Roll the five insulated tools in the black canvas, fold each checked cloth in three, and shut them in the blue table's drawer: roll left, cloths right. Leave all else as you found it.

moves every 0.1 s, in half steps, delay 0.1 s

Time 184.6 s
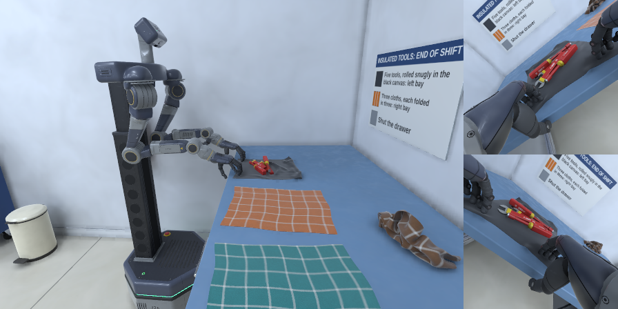C518 R495617537533594504594467497057t515512625i521582625m504586625r487582622l473583611e376584537 L501617584530595490407532517048t516482624i521421625m504415625r487422622l473420609e385585610

R494500500498500496500t500504500i500496500m500495500r500497500l499508498 L492504500500500496500t500502500r500499500l500498500
R492502500498500494500m500495500 L492502502500500496500t500504500i500499500r500497500l500497500
R492502500500500494500t500503500i500497500m500495500r500496500e486496496 L490502502500500496500t500502500i500501500m500504500r500499500l500499500
R492500502500500494500m500494500e488496494 L490502502500500496500m500505499l500501500
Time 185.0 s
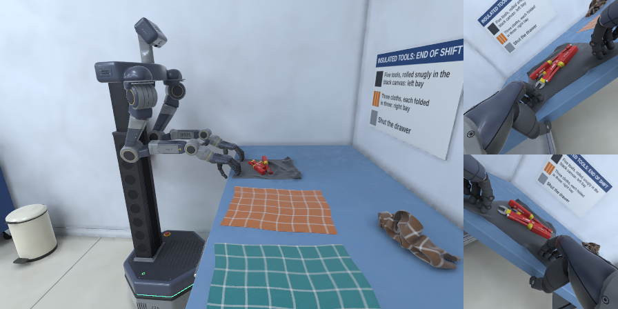C518 R494617537537593503593463497049t515516625i521578625m504582626r487579622l473588609e373583538 L500617584534594489408535517049t515483624i521422625m504417626r487422622l473420609e382584609

R494500500500500494500t500503500i500496500r500497500 L492502500500500494500t500498500i500504500m500505499r500503500l500503500
R494502500500500494500m500494500r500498500 L492502500500500494500i500503500m500505500
R492502502500500494500t500504499m500498499r500495500 L492502502498500492500t500496500i500504500m500505500r500504500l500504500
R492502502498500492500t501514497i500493498m500495498r500495500 L492502502498500492500
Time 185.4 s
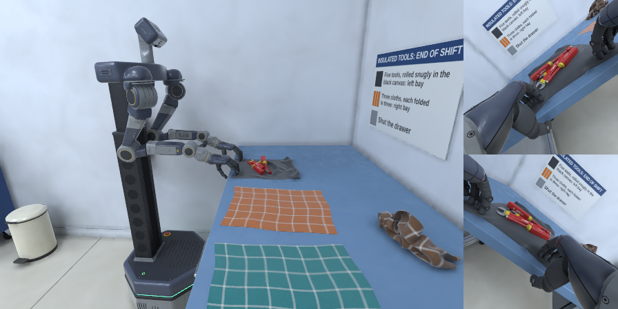C518 R493617537541591503591459497043t515519625i521574626m504579626r487575622l472590609e371582537 L498617584538592489410539517046t515483624i521424625m504420625r487424622l473422609e379582609

R492502500498502492500t500503500i500496500m500494499r500497500l500493500 L492502500500500492500t500496500i500504500m500505500r500504500l500504500
R492500502500500492500l500488500 L492502500500500490500m500505500l500502500
R494500500500500490500t499498501i500497500m500496500r500499500l500489500 L492502500498500490500t500497500i500505500m500505500r500504500l500503500
R494502500500500488500i500497500m500495500l500489500 L492502500498500490500t500497500m500506499
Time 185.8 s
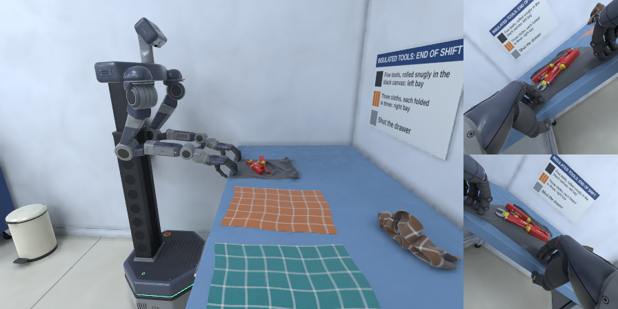C518 R492617537547588502588453498033t515525624i521571625m504574625r487571622l472582609e367580538 L497617585544589488413546517038t515478624i521427625m504423626r487428622l473426609e376580610

R492502502498500488500t500502500m499500500r500496500l500492500 L492502502500498488500t500497500i500505500m500506499r500503500l500504500
R492502502498500488500t501512497i500493498m500497499r500496500l500492500 L490502500500500488500t500497501m500506500
R492500500498500488500t500503500i500496500m500495500 L490502502498500486500t500497500i500505500m500505500r500503500l500503500
R492500500498500486500 L492502502498500484500t500497500m500506500
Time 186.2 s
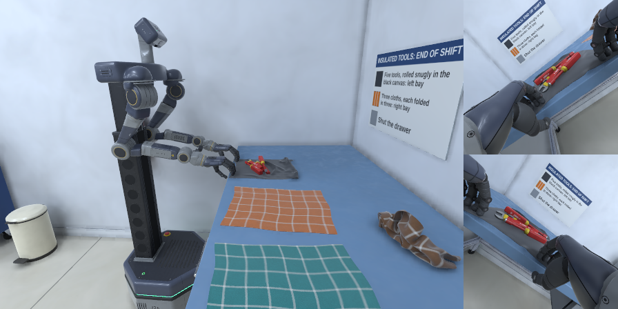C518 R491618537555584501584445498027t515528624i521568625m504571625r488567622l472570609e364578537 L496618585552584488417554516031t515475624i521430626m504428626r487432622l473430609e373579612

R492502502500500486500m500496501 L492502502498500484500m500502499r500505500l500505500
R496502500500500492500t500504499i500497499m500499499r500496500l500496500 L494502500t500493499i499505499m500502499
Rt500499500i500499499m500499499r500499500l500499500 Lt500499499i500503499m500502499r500504500l500504500
Rm500498500r500501500l500501500 Lt500495499i500506499m500503500r500503500l500503500
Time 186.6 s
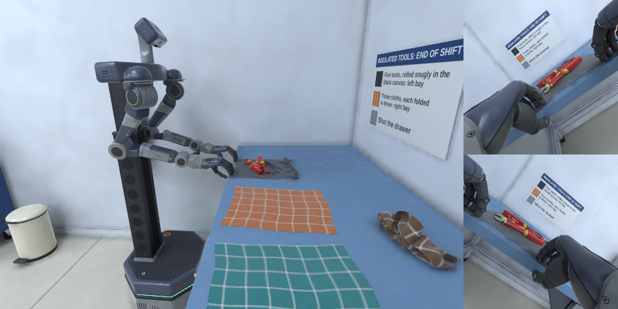C518 R490618538562579500579438499022t515529624i521566625m504568626r488565622l472567609e362577535 L495618585560578486423562515024t516471624i521433626m504432625r487436622l473434609e371578615

Ri500500501m500498500 Lt499503501i500501500r500497500l500496500
Rt500500501i500501500m500499500r500498500l500499500 L500502500500500500500i500499500m499501500r500495500
R498500500500500498500t500499500m500499500r500501500l500501500 L500502500500500498500
R500500500500500496500t500498500i500502500m500500499r500503500l500503500 L500500500500500496500t500503500i500498500m499500500r500497500l500497500
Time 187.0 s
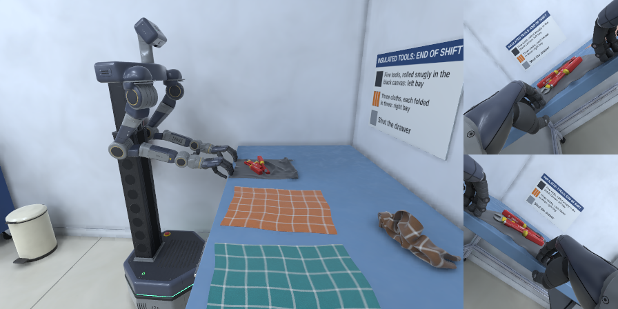C518 R490618537562578500578438499024t515528624i521566625m504567625r488565622l472567609e362577535 L495618585561578486423562515023t515471624i521434626m504433625r487434622l473432609e371578615

R500498500500500494500m500500499 L498498500500500496500
R500496500500500492500t500497500i500502500m500502500r500503500l500504500 L498496500500500494500t500503500i500497500m500498500r500498500l500497500
R498496502498500490500r500502500 L500496500498500490500i500498500
R498496502498500490500t500497500i500503500m500504500r500503500l500503500 L500496500498500488500t500503500i500497500m501497500r500497500l500497500
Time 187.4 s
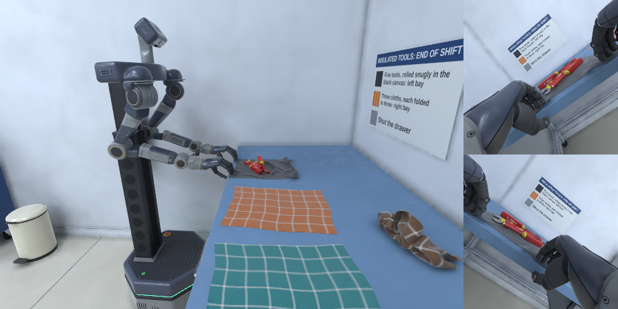C518 R490617537566575500575434499028t515525624i521568625m504568625r487569622l472571609e362577535 L495617585564575486426566515028t515474624i521431626m503432625r487431622l473429609e370577615

R500496500500500494500m500503500 L500496500500500492500t500503500
R502498500t500496500i500504500m500504500r500504500l500503500 L502498500t500503500i500497500m500497500r500497500l500497500
R504498498500500502500 L504498500500500502500t500503500
R506498498500500508500t500496500i500504500m500503500r500504500l501504500 L504498500500500508500t500503500i500497500m500497500r500497500l499497500
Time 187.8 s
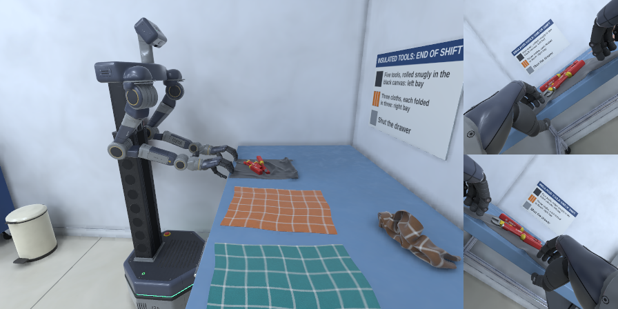C518 R490617538568573500573432499036t515522624i521572625m504573625r487573622l472574609e362577535 L495617585567573486429569515035t515478624i521428626m504428625r487428622l473426609e370578616

R506498500502500512500i500502500 L504498500500500512500
R506496500502500512500t500496500i500503500m500503500r500503500l500503500 L506496500502500510500t500503500i500497500m500497500r500497500l500497500
R508498500500500512500l500502500 L506498498502500510500
R508498498500500512500t500497500i500503500m500503500r500503500l500503500 L506498498500500510500t500503500i500498500m500497500r500497500l500497500
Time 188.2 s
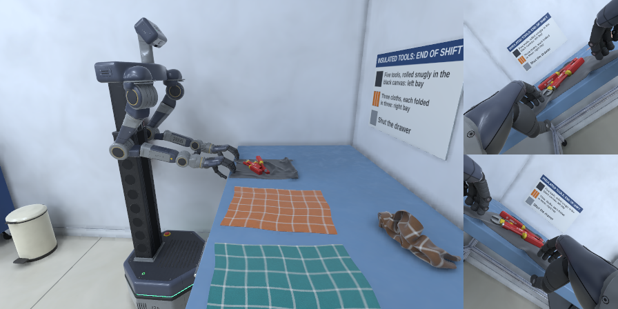C518 R492616537562578500578438499043t515518624i521576625m504576625r487576622l473578609e363578535 L496616585562578486424563516041t514481624i521425626m504425625r487425622l473422609e371578615

R506498498502500512500 L506498500500500512500t501503500i500498500
R506496500502500512500t501497500i500504500m500504500r500504500l500504500 L506498500502500512500t501503500i500497500m500497500r500497500l500497500
R506496500502500512500i500503500m500503500 L506496500502500510500t500503500
R506500498500500512500r500501500l500501500 L506498500500500510500t500501500
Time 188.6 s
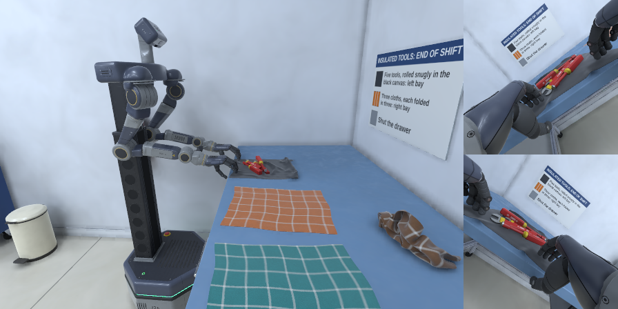C518 R493616537554584501584446498050t515515624i521579625m504580625r487580622l473582610e366579537 L498616585555583487419556516048t515484624i521422626m504422626r487421622l473419609e373579613

R506500500500500516500t500499500 L506500498500500516500
R506500500502500520500t500501500i500499500m500499500r500499500l500499500 L506500500502500522500t500499500i500501500m500501500r500501500l500501500
R504502500504500522500t500501500 L504502500504500522500
R502504498502500522500m500500501r500499500l500499500 L502504500502500522500t500499500l500501500
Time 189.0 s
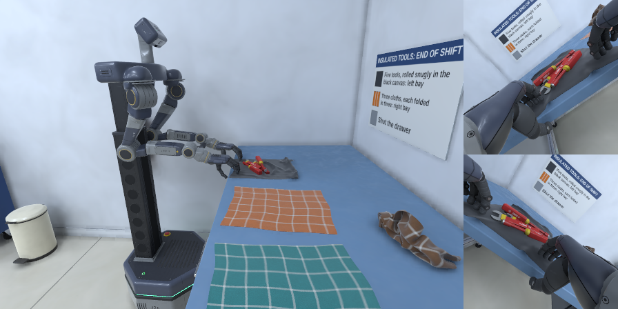C518 R494617537543590502590457497051t515514624i521580625m504580625r487580622l473582610e370581538 L499617584543590488412544517048t515485624i521422626m504422626r487421622l473419609e377581610

R502504498500500516500t500505500i500498500m500499500 L502504500502500516500e522510488
R500502500500500510500t499500500i500499500 L500504500502500512500m500501500
R498504500502500506500t500499500m500498500 L498506500
Rt500498500
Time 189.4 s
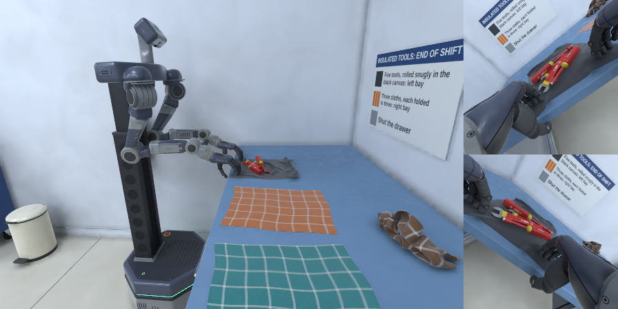C518 R494617537533594503594467497049t515516624i521579625m504581625r487580622l472581610e375584537 L499617584533594490408535517047t515484624i521422626m504421625r487422622l473419609e381583607

R500506502500500502500m500497500
R498506502m500497500
Rm500496500
Rt500502500i500498500m500495500r500498500l500498500 Lt500498500i500503500m500504500r500502500l500503500
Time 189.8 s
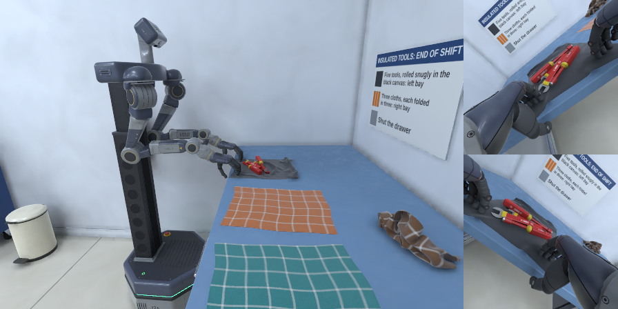C518 R494617537533594503594467497050t515515624i521579625m504581625r487580622l472581610e375584537 L499617584534594490408535517047t515484624i521422626m504421625r487422622l473420609e382583607

R496506500500500500500t500505500i500497500m500498500r500495500l500495500 L496508500t500496499m500501500r500506500l500506500
R494506502500500498500t501513499i500494500m500496500r500495500 L494508500498500500500t500497500i500504500m500503500r500504500l500502500
R492506502500500496500t501521496i500489499m500493499r500496500l500496500 L492508500498500496500t500498500m500501500r500504500l500504500
R492506502500500496500t501521495i499488498m500491499r500496500l500496500 L492508500500500496500t500494500i499505499m500503500r500503500
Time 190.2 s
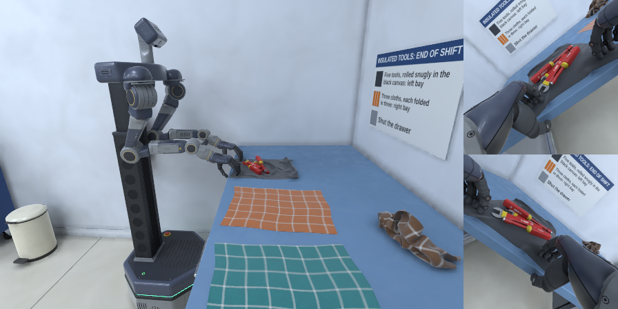C518 R494617537535594503594465497038t516524624i521575625m504580625r487575622l472577610e374584538 L499617585535593489408536517043t515481624i521424626m504421625r487426622l473424609e381583607

R490506502500500494500t501516496i499488498m500491499r500495500l500495500 L492506500500500496500t500498500i500504499m500505500r500501500l500502500
R492508500500500494500t501509498i500491498r500495500l500495500 L492506500500500494500t500497500i500505499r500501500l500501500
R494508500500500494500i500493499m500495499r500495500l500496500 L492506500500500492500i500504500m500505500
R494508502498500494500t500501500i500496500m500496500r500496500l500496500 L492506500500500492500t500497500i500504500m500505500r500503500l499503500
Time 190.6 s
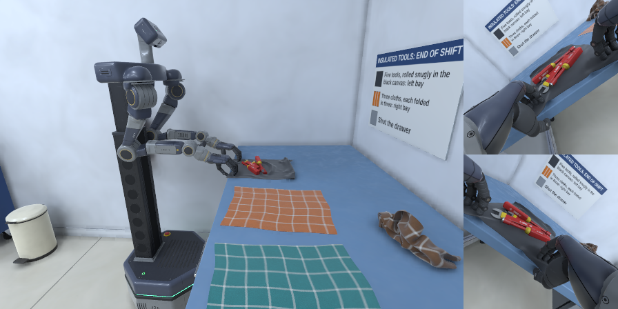C518 R492617537540592503592460497022t516533622i521568624m504572624r487569622l472571610e371582538 L497617585540591489410541517037t515477624i521428625m504423625r487428622l473426609e378581608

R492508502498500492500t500498500i500498500m500498500 L492506500498500492500m500505500
R492508502500500490500t500499501r500498500l500498500 L492506500498500492500t500497500i500505500m500505500r500503500l500503500
R490508502500500490500i500497500m500497500 L490506500498500490500m500506500
R490506502498500490500t500502500l500499500 L490506500500500488500t499497500i500505500m500506499r500503500l500503500
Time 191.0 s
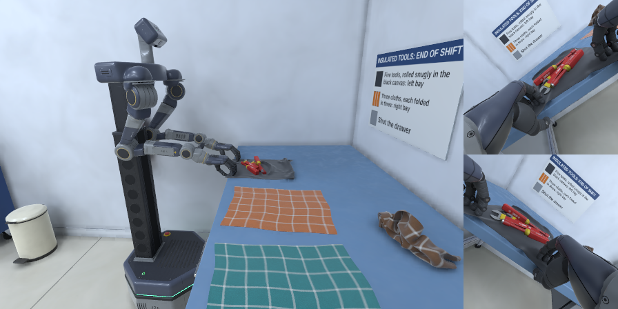C518 R492617537547588502588453497023t516532623i521568625m504571625r487566622l472567610e368580538 L497617585546588488414548516031t516474624i521431626m504427626r487432622l472430609e375580609

R490506502498500488500t500504499i500495499m500496500r500497499l500498500 L490506500500500488500m500506499
R490506500498500486500t499498501i500496500m500495500r500499499l500499500 L490506502498500488500t500497500i500505499m500506499r500503500l500503500
R488506500498500484500 L490508502498500486500i500504500m500506500
R488506500498500484500m500495500 L490508500500500486500
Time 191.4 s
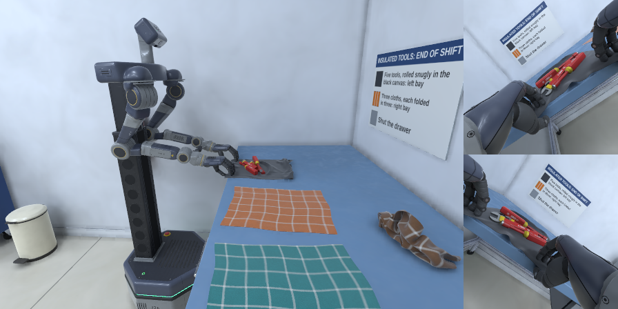C518 R490617537556583501583444498020t515532623i521566625m504568625r487564621l472566610e364578537 L495617585555583487419556516024t515471624i521434626m504431626r487435622l473433609e372578612

R492506502500500490500t501506499i500495499m500497499r500497500l500497500 L490506500500500490500t500498499i499503499m500502499r500504500l500504500
R496504500500500496500t502518495i500490497m500494498r500496500 Lt501492498i499506498m500504498r500505500l500505500
Rt502520493i499488496m500493497l500497500 Lt500499500i500504499m500502499
Rt501509497i499492498m500496499r500497500l501498500 Lt500497499i500506499m500503499r500503499l500503500
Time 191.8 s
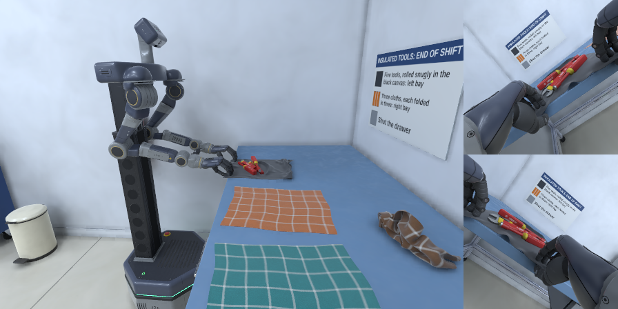C518 R490617538561579500579439498006t516543621i521562625m504565625r487561621l472563610e362577536 L495617585560579487423562515016t516466623i521436625m504434625r487438622l473437609e370578614

Rt499497501i500497499m500499500l501498500 Lt500493498i500508498m500504499
Rt499493503i500499500 Lt501486495i499511497m500505499
R496504500t499494502i500498500r500499500l500498500 L496504500t501487496
R494502500 L494504500t500496499i500508498r500502500l500501500
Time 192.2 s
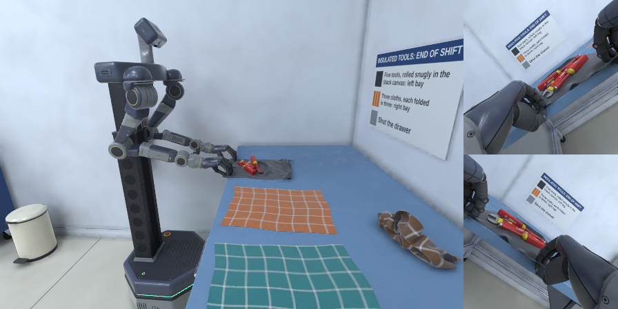C518 R489617538561579500579439498006t516541622i521561625m504563624r487559621l473561610e362577536 L495617585560579487423562515003t516457620i521440625m504438624r487441621l473440609e370578614

R494500500t500499500r500499500 L492502502t500504502i500504499m500501500r500502500l500502500
R494496500t500501500i500497499 L492500502t499507503i500503500r500502500
R494494500t500502500i500496499m500499500 L494496500t500505502r500502500
R494492500t500503499 L494494500t500501500i500505499m500501500l500501500
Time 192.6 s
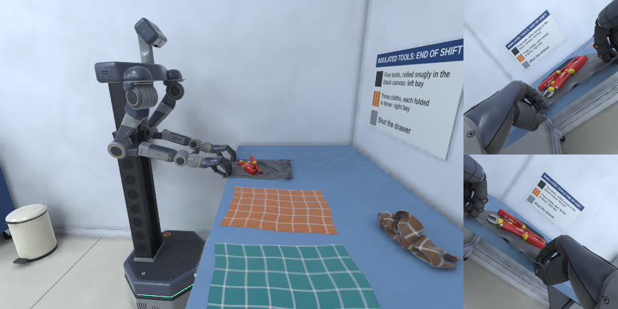C518 R488617538561579500579439498007t516540622i521559625m504563624r487558621l473560610e361577536 L494617585560579487422561515005t516460622i521441625m504439624r487443621l473441609e370577614

R496492500t500504499i500497499m500498500r500499500 L494494500t500497499m500502500r500502500l500502500
R496494500t500504499l500499500 L494496500t500496499i500504499m500502500
Rt501504499i500497500m500498500 Lt500495499i500504499m500502500
R498498500t501505498i500497499m500498499r500499500 L498496502t501495498i500505498m500502499
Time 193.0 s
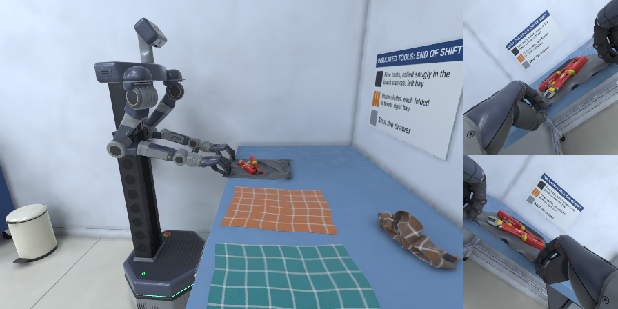C518 R488615538561579500579439498001t516543622i521557624m504561624r487557621l473559610e360576536 L493616585560579487422561515001t516459622i521444625m504441624r487445621l473443609e368576614

Rt501506498i500495499m500498500l500499500 Lt501494498i499506498m500502500r500501500l500501500
R498498500t501507497i500495498m500498499r500498500 Lt501493498i499507498m500502500
Rt501508497i500494498 Lt501492498
Rt501509497i499493498m501498500l500499500 Lt501491497i500509497m500502499r500501500l500501500
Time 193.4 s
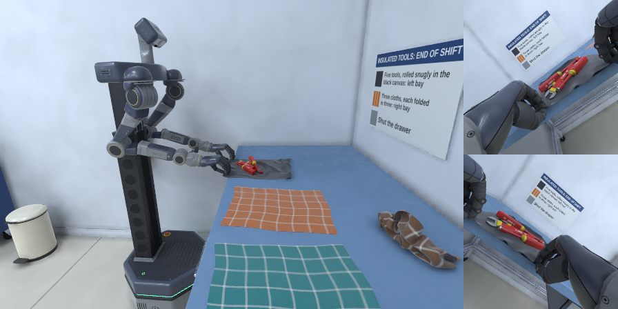C518 R487615538561579500579439498000t516544621i521557624m504558624r487556621l472558610e360576536 L493615585560579487422561515000t516457622i521444625m504443624r487446621l473444609e368576614

Rt501510496 Lt501489495i500510496m500503499r500502500l500502500
Rt501510496i499492497m500498500l500499500 Lt501488495i499511496
Rt502511496i500491497m500498499r500499500l500498500
hold
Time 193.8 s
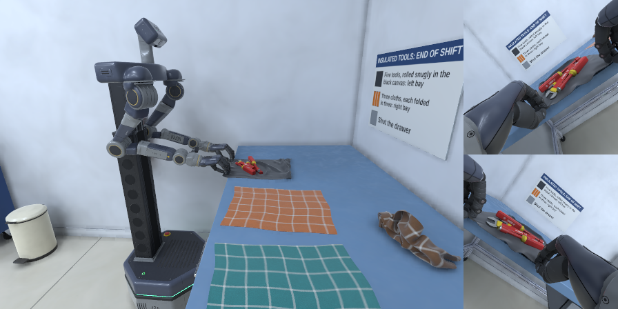C518 R487615538561579500579439498000t515545621i521557625m504557624r487555621l472557610e360576536 L493615585560579487422561515000t515456621i521444625m504446623r487448621l473446609e368576614

R500500502i499490497r500499500 Lm500502500r500501500l500501500
Rm500498500r500499500 Li500512496
Rt502511495
Ri500489496r500499500l500499500 Lt502488495r500501500
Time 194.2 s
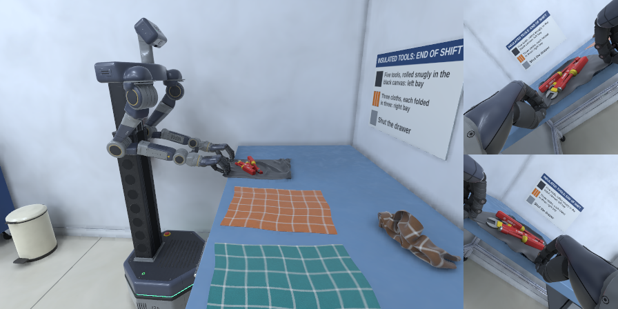C518 R488615538561579500579439498000t515546622i520557625m504556624r487554621l472555610e360576537 L493615585560579487422561515000t515456622i521444625m504447624r487449621l473447609e368576614

Rt502512495m500498499r500499500
R500498500 Ll499501500
R502496500 L500496500
R502494500500500502500r500499500 L502492500500500502500l500501500
R504490500 L504490500500500504500m501502499
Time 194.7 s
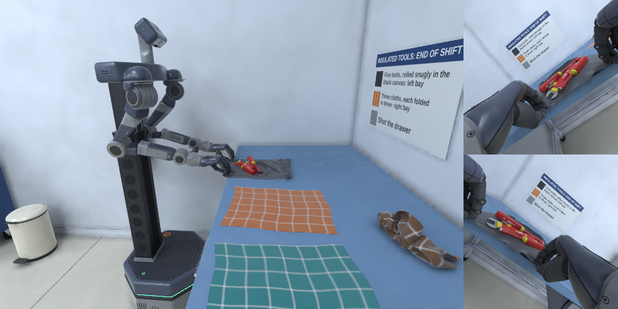C518 R488615538561579500579439498000t515546622i522556625m504556624r487553621l472555610e360576537 L493615585560579487422561515000t515455622i522444626m504447624r487450621l472448609e368576614

R506486498500500504500 L506486498500500504500
R508484498500500506500 L510482498500500504500
R510482500502500506500 L512482500500500506500
R512482500502500506500 L510482498502500506500
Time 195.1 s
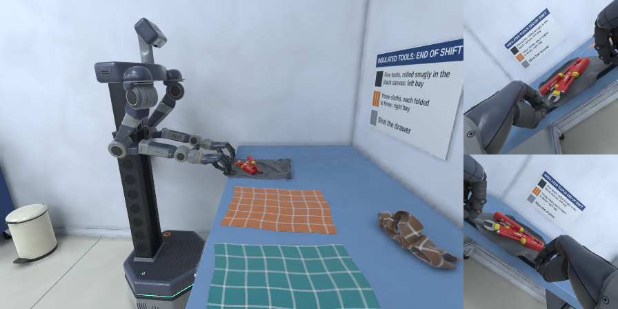C518 R489612538558581500581442498000t515546622i522556625m504556624r487552621l472555610e361576537 L494612585557581487420559515000t516455622i522444626m505447624r487450621l473448609e369577612

R512480500500500506500 L510480500502500506500
R512480498500500508500 L510482498500500508500
R510482498500500508500 L510482498500500508500
R508486498502500506500 L510484500500500506500
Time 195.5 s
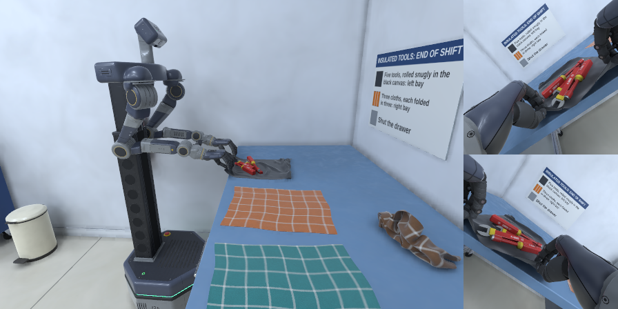C518 R492608538554584501584446498000t515546622i522556625m504556624r487552621l472555610e365578539 L497608584553584487417554516000t516455622i522444626m505447624r487450621l473448609e372578609

R506488500502500504500e512510490 L508486500500500504500
R504490500500500504500e510508490 L504490500500500504500
R502494500e508504498 L502494502
hold
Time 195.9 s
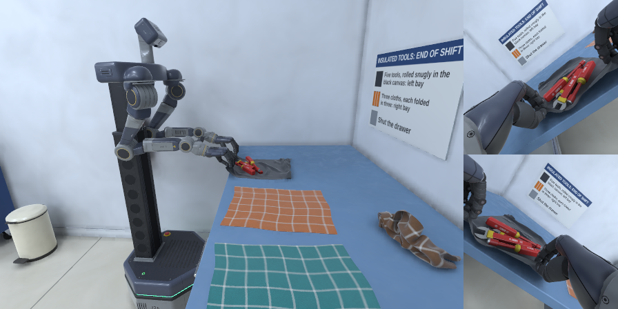C518 R493606537550586501586450498000t515546622i522556625m504556624r487552621l472555610e368580538 L498606584549586488415550516000t516455622i522444626m505447624r487450621l473448609e375579608

hold
hold
hold
R498498498
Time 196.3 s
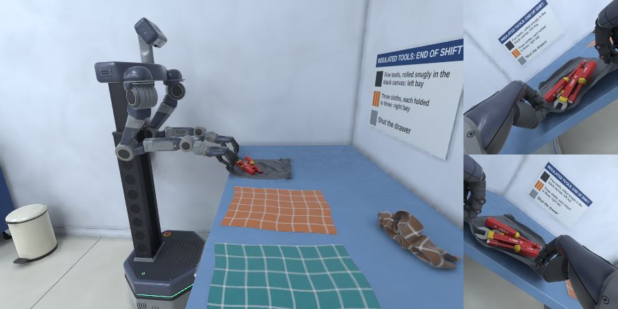C518 R494606537550587501587450498000t515546622i522556625m504556624r487552621l472555610e368580538 L499606585549586488415550516000t516455622i522444626m505447624r487450621l473448609e375580608

R498498498500500502500 L500498500500500502500
R498496496 L500496502
R498492494500500502500 L500494502500500502500
R496492492 L498494502500500504500
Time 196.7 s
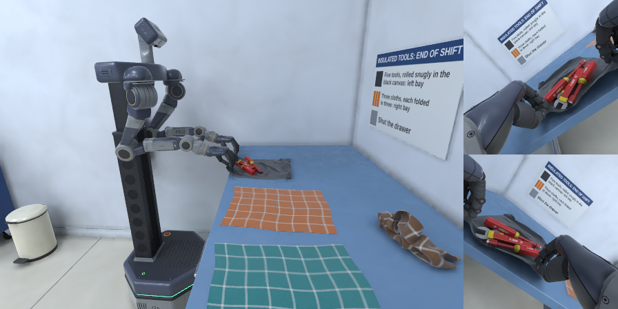C518 R493605537549587501587451497000t515546622i522556625m504556624r487552621l472555610e368581538 L499605585548587488415550516000t516455622i522444626m505447624r487450621l473448609e376580607

R496490490500500504500 L498494504
R498490492 L500494504502500504500
R498490494500500504500 L500492502
R500490496500500504500 L502490500500500504500
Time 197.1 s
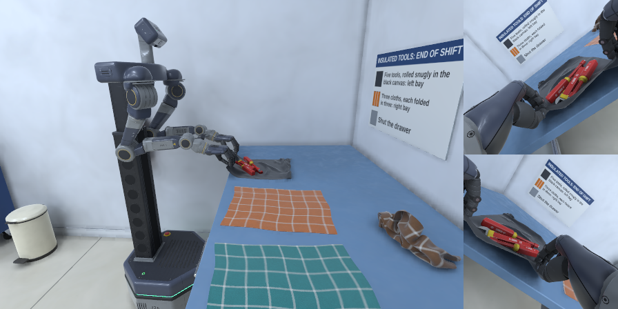C518 R493603535547588502588453498000t515546622i522556625m504556624r487552621l472555610e369581537 L499604585545588488413547516000t516455622i522444626m505447624r487450621l473448609e377581607

R502488496502500504500 L502490500500500504500
R502488496502500504500 L504490502500500504500
R502488496500500504500l500499500 L504488500500500504500
R504486496 L506486500
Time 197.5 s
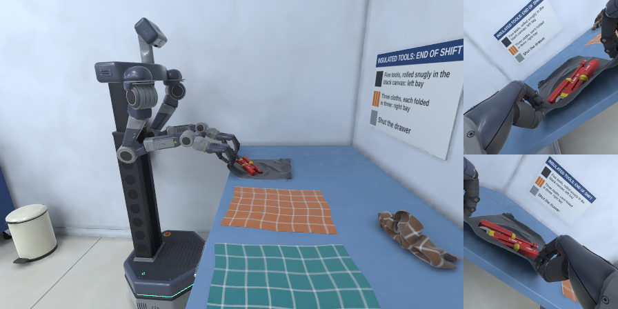C518 R493601534544590503590456497000t515546622i522556625m504556624r487552621l472555610e371583536 L499603585543590488412544516000t516455622i522444626m505447624r487450621l473448609e379582607

R504486496500500504500 L506488502500500504500
R504488498 L506488502
R504490498500500502500 L506488502502500502500
R502492498500500502500 L502492502502500502500
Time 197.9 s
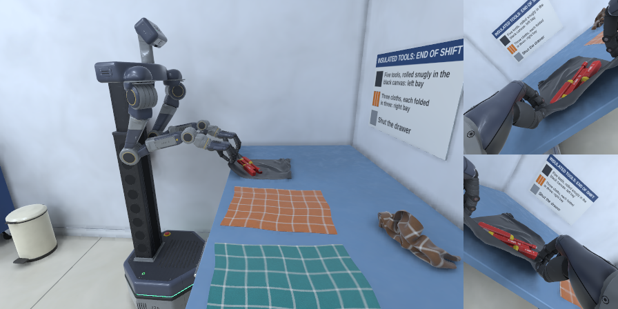C518 R495599534542591503591458497000t515546622i522556625m504556624r487552621l472554610e375585534 L501600585540591488411542517000t515455622i522444626m505447624r487450621l473448609e383584607

R502492498 L500494500
L500496500
hold
hold
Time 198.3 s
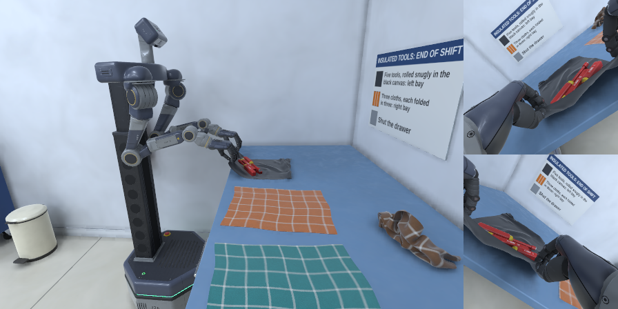C518 R495598534541591503591459497000t515546622i522556625m504556624r487552621l472554610e377586533 L502599585539591489410541517000t515455621i522445625m505446624r487450621l473448609e385585608

Li498512496
hold
hold
Lr500501500
Lt503488495i499512495
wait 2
R500498500 L500498500500500502500
R502498500500500502500 L502498500
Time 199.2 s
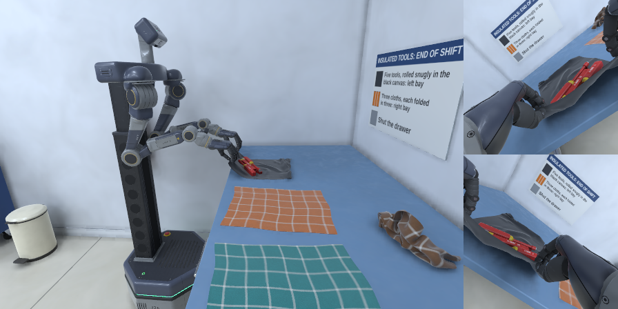C518 R495598534541591503591459497000t515546622i522556625m504556624r487552621l472554610e377586533 L502599585539591489410541517000t515455621i522445626m505446624r487450621l473448609e385585608

R506496498500500504500 L506498500500500502500
R510494498500500504500 L510496500500500504500
R514494498500500506500 L514496500500500506500
R514494498502500506500 L516496498500500506500
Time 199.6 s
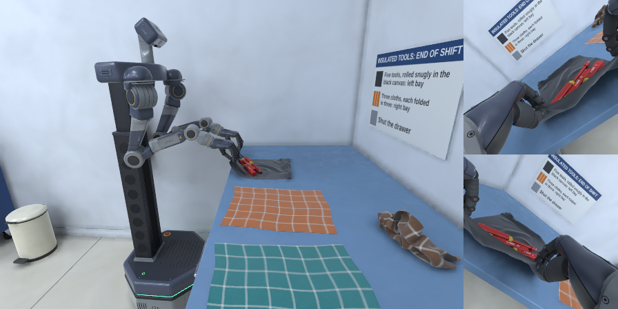C518 R497597533538592503592462497000t515546622i522556625m504556624r487552621l472554610e380588531 L504599585537592489409538517000t515455621i522445626m505446624r487450621l473448609e389587609

R514494498502500506500 L516496498500500506500
R514494498500500508500 L516496500500500506500
R516494498500500508500 L516496500502500508500
R516494498500500506500 L514496500502500508500
